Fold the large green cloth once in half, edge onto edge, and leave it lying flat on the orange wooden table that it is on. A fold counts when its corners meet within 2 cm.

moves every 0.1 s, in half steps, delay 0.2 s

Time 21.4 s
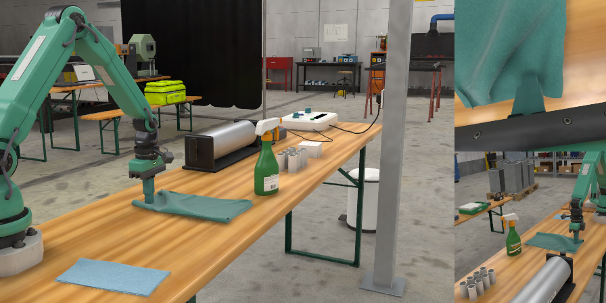C513 R445615566500600500455500411000

R516448505500466500500
R527448508500460500500
R537458511500458500500
R543466513500456500500
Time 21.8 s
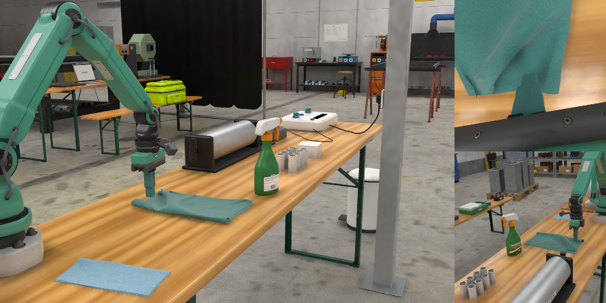C513 R447608567500600500470500404000

R547478514500456500500
R551486516500454500500
R556496518500454500500
R556502518500456500500
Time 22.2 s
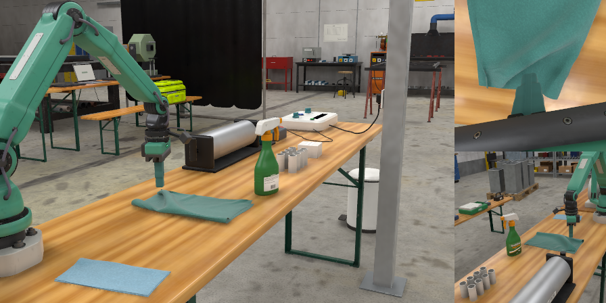C513 R455603569500600500496500400000

R556506518500456500500
R549510514500460500500
R535508509500470500500
hold
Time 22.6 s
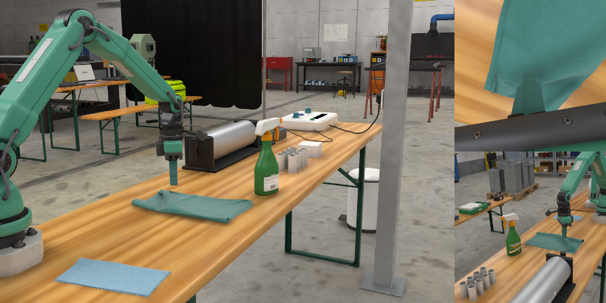C513 R465604572500600500523500403000

R506502502
hold
hold
R502520500500500500540
R506540500
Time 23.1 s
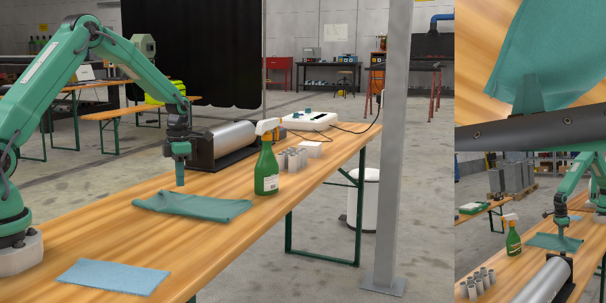C513 R467604572500600500529500404000

R506556500
R502556500
R488538499500492500500
R474520496500482500500
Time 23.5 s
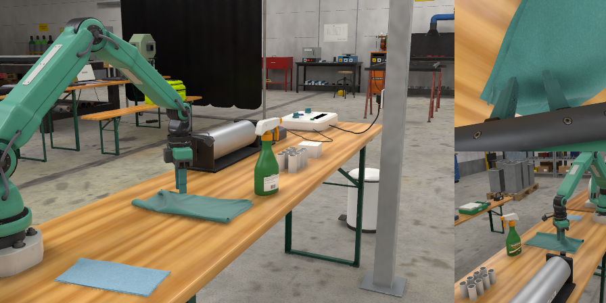C513 R468610572500600500529500404040

R463506493500474500500
R459500489500470500500
R459500485500468500500
R459500483500468500500
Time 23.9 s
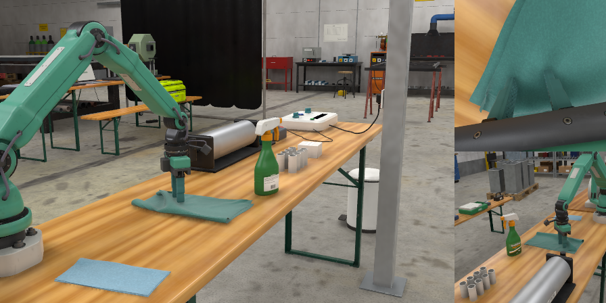C513 R463615572500600500539500408040

R459500483500468500500
R460500481500468500500
R462500479500468500500
R462500475500468500500
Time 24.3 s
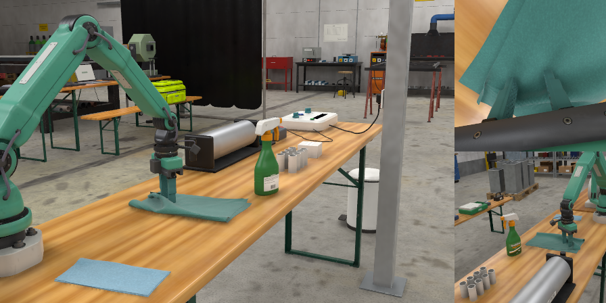C513 R456615569500600500556500417040

R464500473500466500500
R466500471500466500500
R470500470500466500500
R472500472500470500500
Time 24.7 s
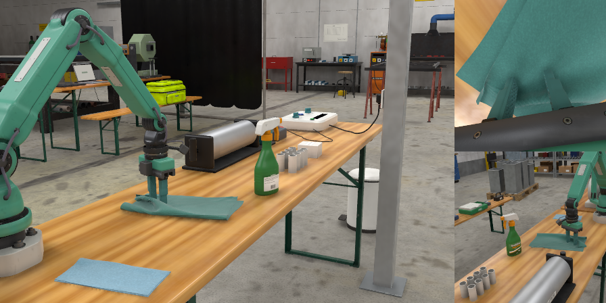C513 R450615565500600500571500429040

R480500479500480500500
hold
hold
hold
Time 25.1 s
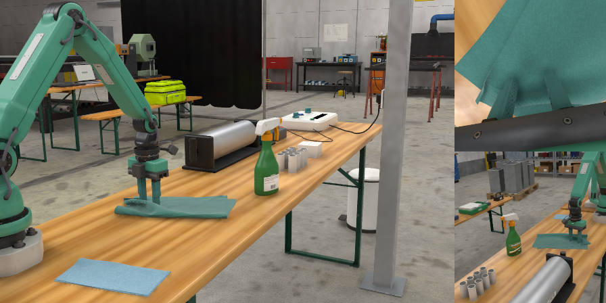C513 R446615561500600500581500441040

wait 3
R500480502500496500500
R496460504500492500500
R486442501500484500500
R471442494500476500500
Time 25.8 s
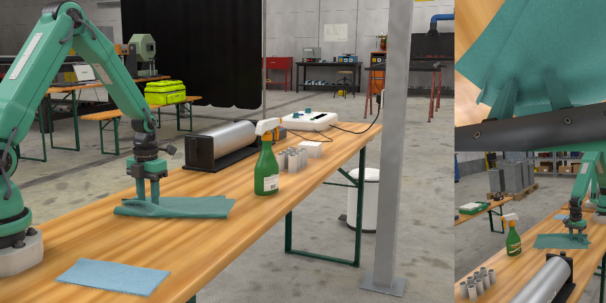C513 R445614560500600500582500442040

R455454485498470500500
R444470480498468500500
R442490478498470500500
R446504480500472500500
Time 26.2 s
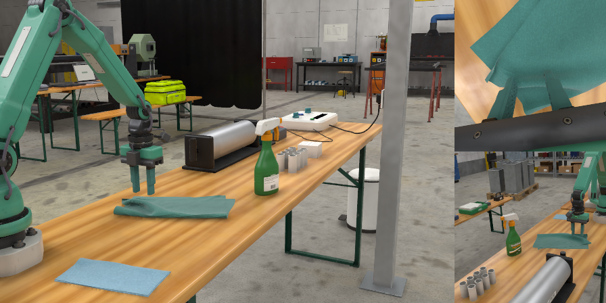C513 R442605560500600500588500453040

R463510487
hold
R494502498500498500500
hold
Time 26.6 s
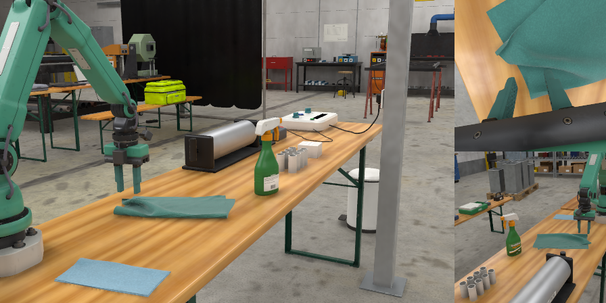C513 R432604556500600500595500468040

hold
R500512494500502500482
R501524490500506500500
R501534486500510500500
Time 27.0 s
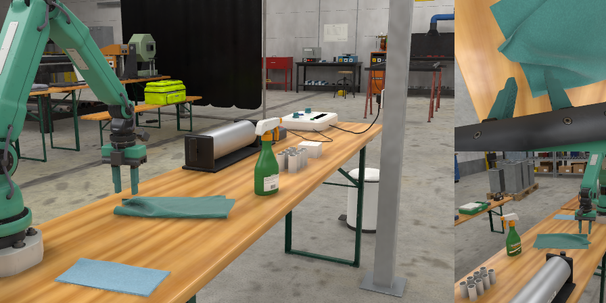C513 R432604556500600500595500469040

R501538488500510500500
R499538492500508500500
R500536494500506500500
R500530498
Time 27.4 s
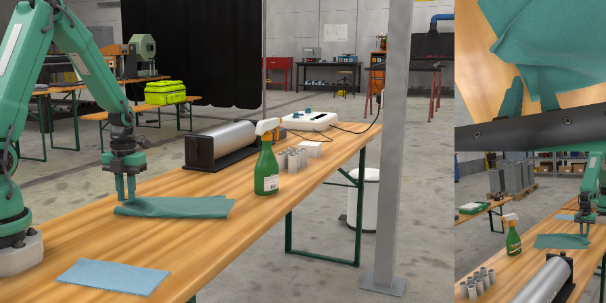C513 R432610554500600500593500464022

R500522498
R500514500
hold
hold
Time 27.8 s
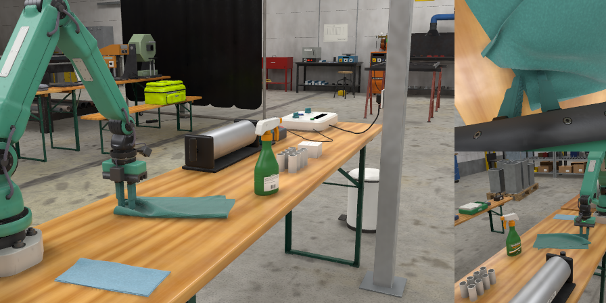C513 R432615553500600500593500462022

R500502500500500500490
R500502500500500500490
R500502500500500500490
R500502500500500500494
R500502500500500500494
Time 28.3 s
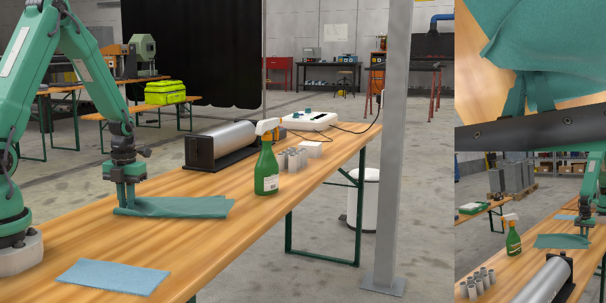C513 R432615553500600500593500462013

hold
hold
hold
R500502500500500500490
hold
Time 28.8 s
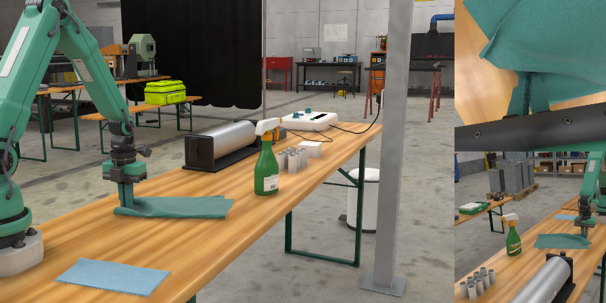C513 R432615554500600500593500462006

R498506496
R498502496
R498496496
R497494488498496500500
R496492480498492500500
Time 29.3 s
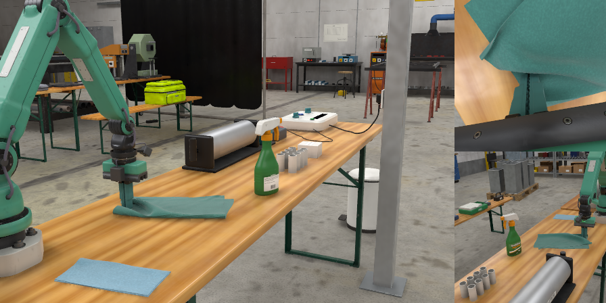C513 R432614554500600501593500462002

R497492482500492500500
R499494490500494500500
hold
hold
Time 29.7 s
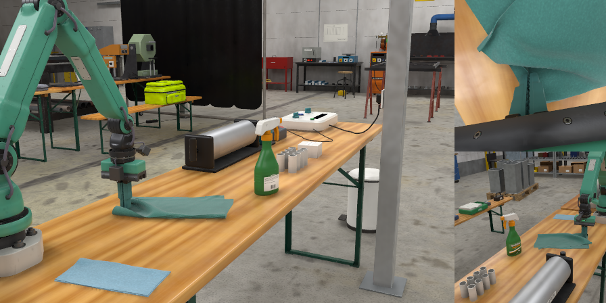C513 R431613551500600500594500465002

hold
R497496490500494500500
R495492480500486500500
R492490473500478500500
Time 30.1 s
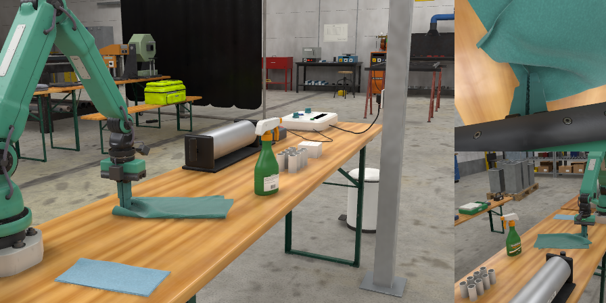C513 R431613551500600500594500467002

R492494469500476500500
R492502469500476500500
R492508471500478500500
R495508480
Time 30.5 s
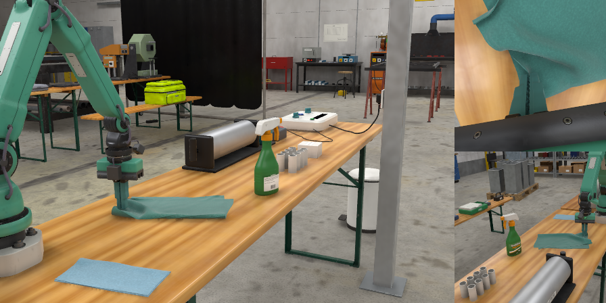C513 R430612546500600500598500479002

hold
hold
hold
hold
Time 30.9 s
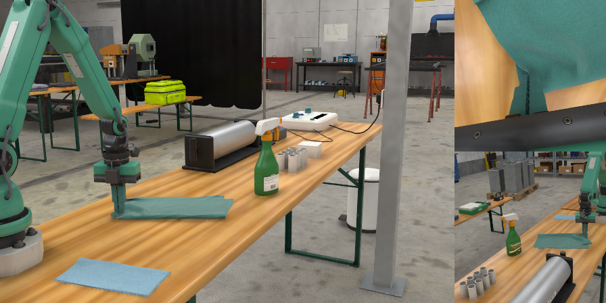C513 R429613543500600500599500485002

hold
R500500500500498500522
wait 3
R502496502
R515474507500502500500
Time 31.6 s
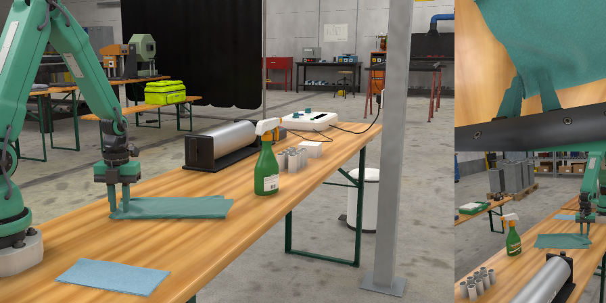C513 R429613543500600500599500486024

R529450516500508500500
R550438526500520500500
R563442533500532500500
R573454539500542500500
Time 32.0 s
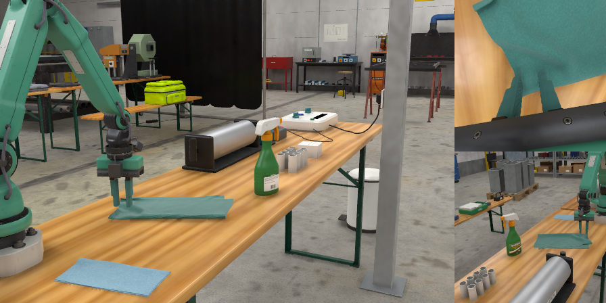C513 R433606545500600500598500482024

R577464540500546500500
R581470542500546500500
R583476542500546500500
R584478544500546500500
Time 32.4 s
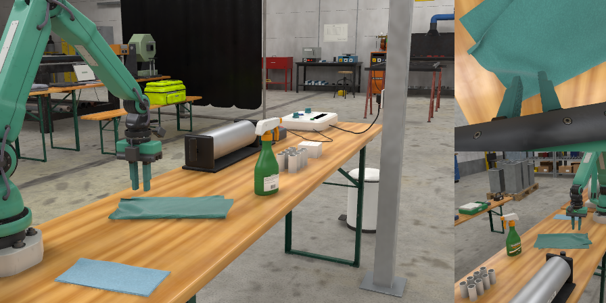C513 R445600551500600500592500461024

R584482544500546500500
R584484546500546500500
R586488546500546500500
R586490544500546500500
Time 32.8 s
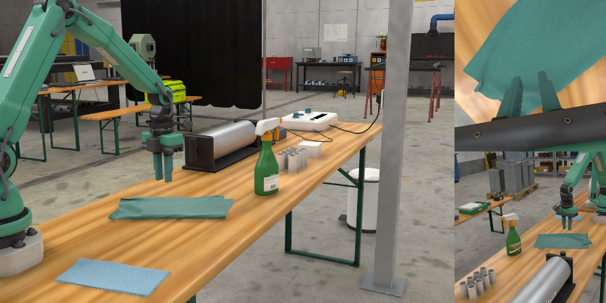C513 R461596560500600500576500435024

R586494544500546500500
R586496544502546498500
R586498546502546498500
R586500546502546498500
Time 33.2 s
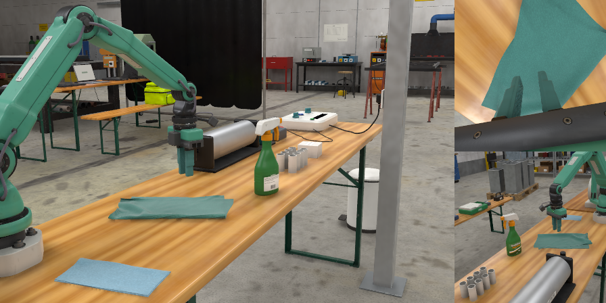C513 R475594567499600500555500416024

R586504546500546500500
R586510544500546500500
R581516542500546500500
R573528539500544500500
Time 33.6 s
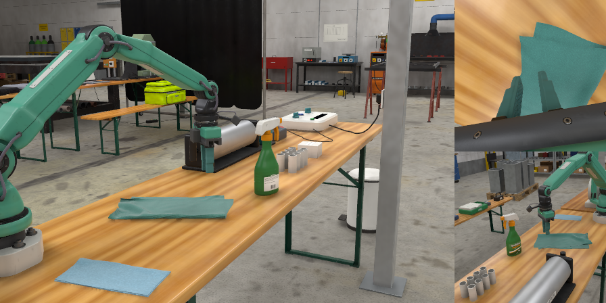C513 R490595575500600500530500405024

R561538532502540498500
R540532521502526498500
R519518511502514498500
hold
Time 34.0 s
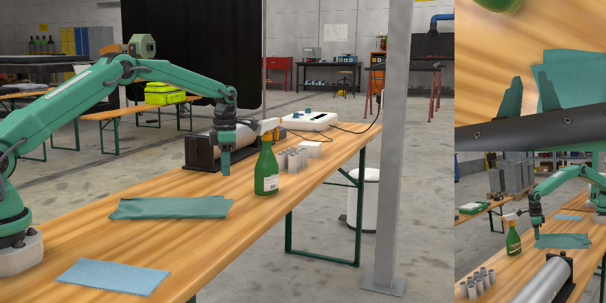C513 R500599580500600500508500400024

hold
hold
R488514503
R474532506
R467552509
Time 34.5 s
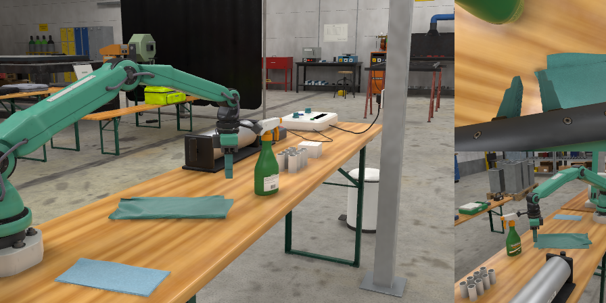C513 R502601581500600500505500400024

R469558508
R478556506
R486550503
R494538500
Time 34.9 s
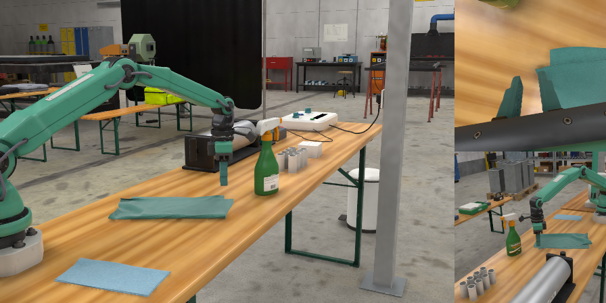C513 R497609582500600500505500400024

R498526500
R500514500
hold
R508504495500504500500
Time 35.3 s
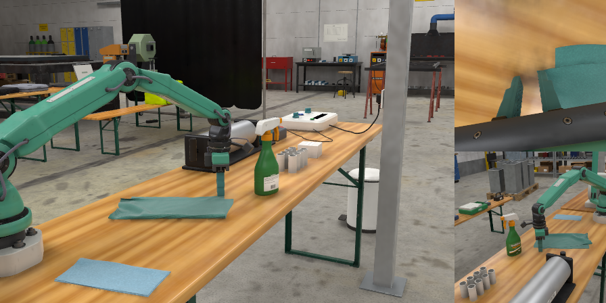C513 R495615583500600500505500400024

R515504491500508500500
R523504488500512500500
R525504488500514500500
R525504488500514500500
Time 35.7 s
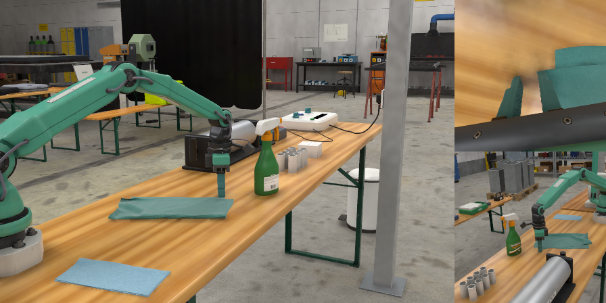C513 R497615582500600500502500400024

R523504486500514500500
R525504486500514500500
R523504486500514500500
R517504491
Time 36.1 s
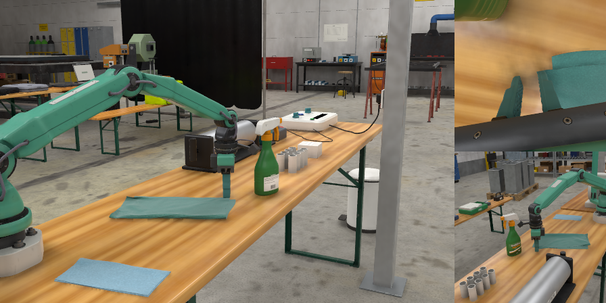C513 R501615580500600500494500400024

hold
R504504498500502500500
hold
hold
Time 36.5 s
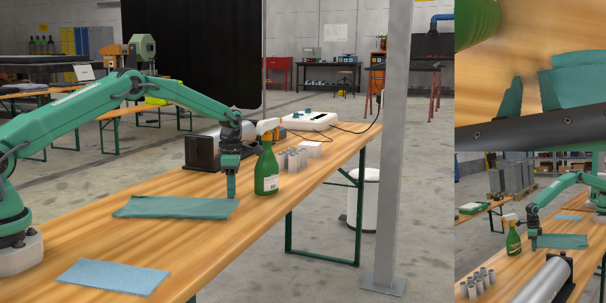C513 R503615579500600500489500401024

R500496500
R500490500500498500500
R498488500500484500500
R494488500500468500500
R492492503500456500500
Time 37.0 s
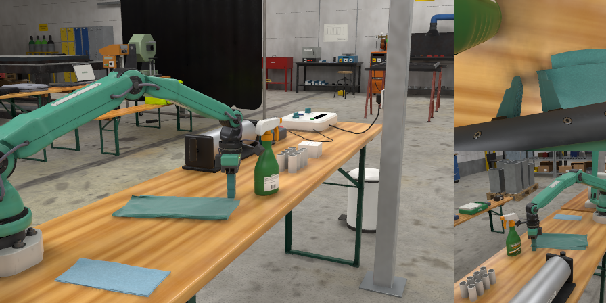C513 R503614579500600500489500401024

R490494503500452500500
R490498503500450500500
R490500501500450500500
R492504501500450500500
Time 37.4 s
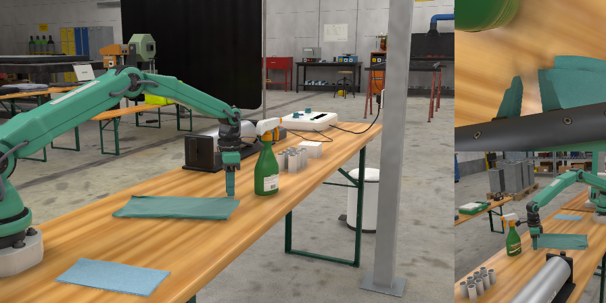C513 R502613579500600500518500402024

R492506501500454500500
R494512500500468500500
R496516500
hold
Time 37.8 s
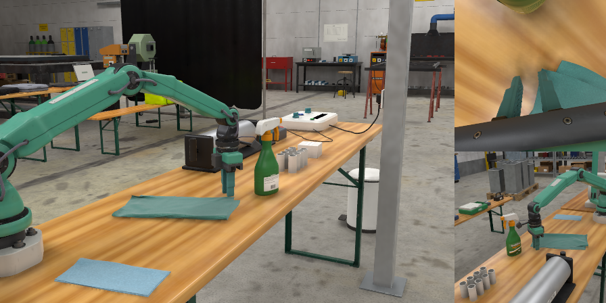C513 R501614579500600500541500409024

R502508500
R506504496500504500500
R513504489500506500500
R517504485500508500500
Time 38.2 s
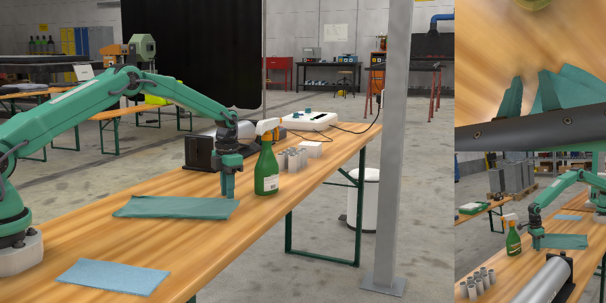C513 R501615579500600500545500411024

R521504480500510500500
R521504480500510500500
R521504480500510500500
R521504480500510500500
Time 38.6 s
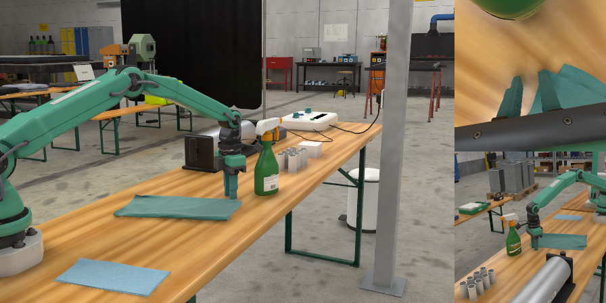C513 R504615576500600500541500409023

R519504483500510500500
R513504487
hold
hold
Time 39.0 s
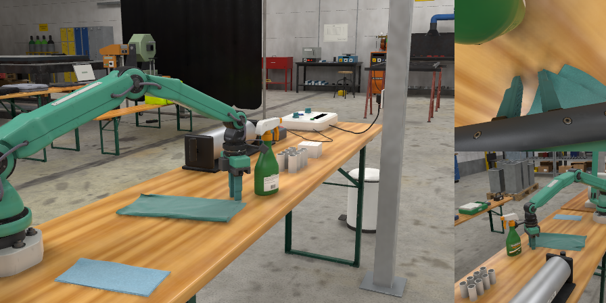C513 R507615574500600500536500407023

hold
R499504488500506502500
R494504478500512502500
R492504471500516500500
R492504469500516500500
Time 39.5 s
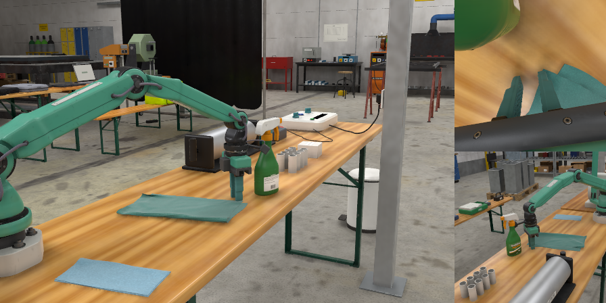C513 R507615572500600500534500406023

R492504469500516500500
R492504471500516502500
R492504479
hold
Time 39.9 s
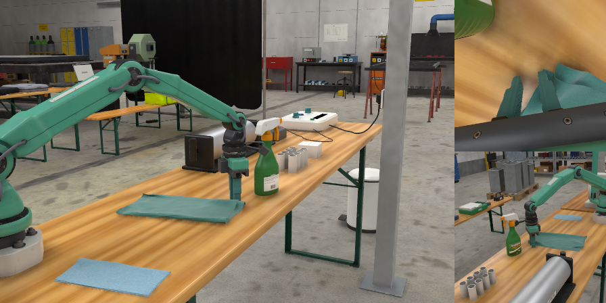C513 R506615568501600500526500403023

hold
R500504498500502500500
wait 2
R502504506500498500500
R505504514500492500500
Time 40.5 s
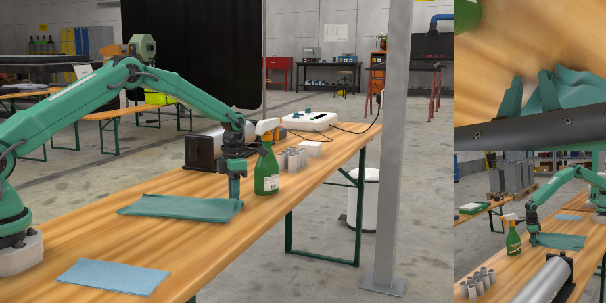C513 R505615566500600500523500403024

R507504519500490500500
R506504522500488500500
R506504524500488500500
R506502524500486500500
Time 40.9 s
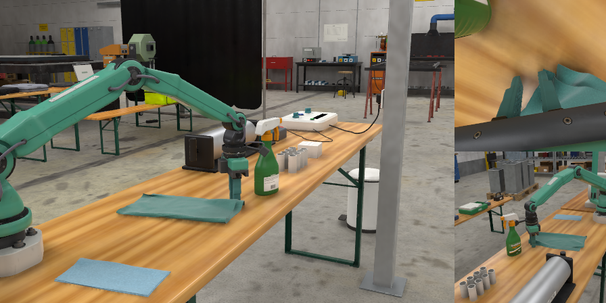C513 R506615568500600500527500404024

R505490514500484500500
R504478504500478500500
R506468496500470500500
R505468490500462500500
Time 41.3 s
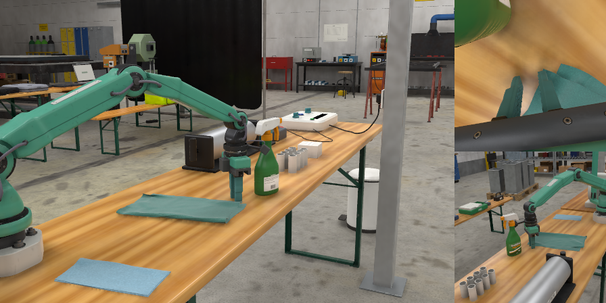C513 R507614571500600500537500407024

R505472486500456500500
R505476484500454500500
R505480484500452500500
R505484484500452500500
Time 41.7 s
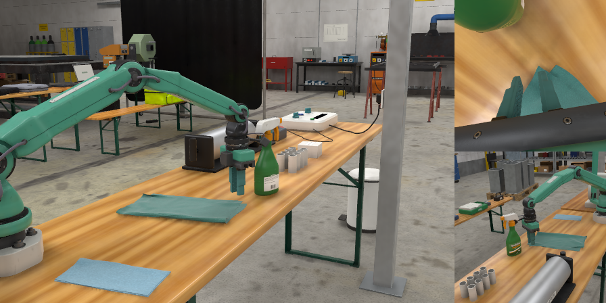C513 R508609570500600500555500417024

R505486482500452500500
R507488483500454500500
R505490486500454500500
R505494488500454500500
